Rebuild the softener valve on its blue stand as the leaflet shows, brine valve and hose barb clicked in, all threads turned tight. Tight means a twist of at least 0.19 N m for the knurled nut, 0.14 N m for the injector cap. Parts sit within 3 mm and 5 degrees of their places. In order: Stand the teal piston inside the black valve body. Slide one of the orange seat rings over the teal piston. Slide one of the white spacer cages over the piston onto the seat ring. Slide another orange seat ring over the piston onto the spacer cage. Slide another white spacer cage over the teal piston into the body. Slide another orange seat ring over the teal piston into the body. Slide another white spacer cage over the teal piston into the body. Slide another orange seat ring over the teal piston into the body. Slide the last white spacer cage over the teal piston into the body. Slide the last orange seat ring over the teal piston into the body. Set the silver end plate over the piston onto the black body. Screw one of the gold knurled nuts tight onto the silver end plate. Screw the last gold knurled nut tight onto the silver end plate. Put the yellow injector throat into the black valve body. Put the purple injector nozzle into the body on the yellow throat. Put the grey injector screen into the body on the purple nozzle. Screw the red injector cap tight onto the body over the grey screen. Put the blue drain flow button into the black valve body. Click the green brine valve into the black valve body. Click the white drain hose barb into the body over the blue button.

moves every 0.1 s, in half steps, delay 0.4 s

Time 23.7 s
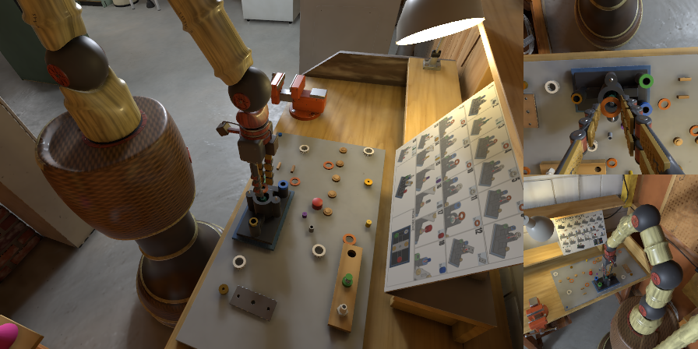C548 R486643371500600500532500595033e431488392

R499532502
R499526502
R497518501
R496512500
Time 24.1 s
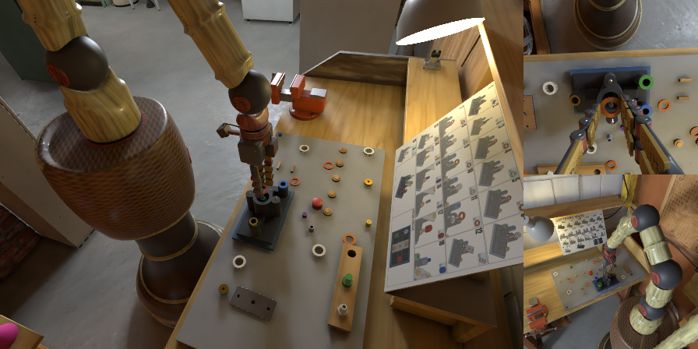C548 R486645371500600500532500595033e432488391

hold
R497500501
hold
hold
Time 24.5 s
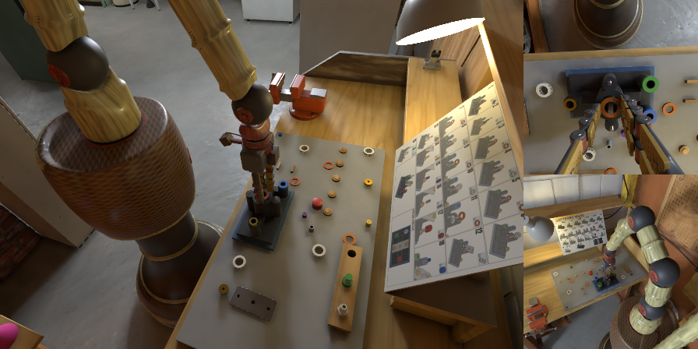C548 R486651371500600500532500595033e436492390

R497496501500500500511
hold
hold
hold
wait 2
